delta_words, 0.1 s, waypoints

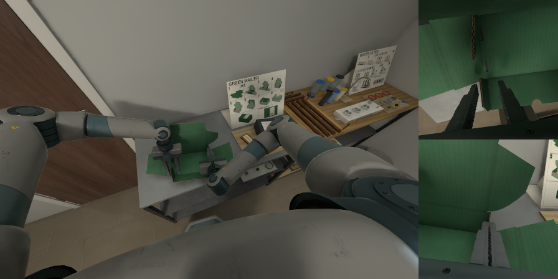R 0 678 406, -14 46 88, 99 0 15, 2. L -184 688 283, 5 95 -30, 99 0 15, 40. Base. Head -14 54. Camera 734, 0 81 58, 100 0 0

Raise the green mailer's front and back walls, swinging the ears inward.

R down 1 near 1 tipaway 0 close 2 L up 35 tipaway 0 B500500500 E496498
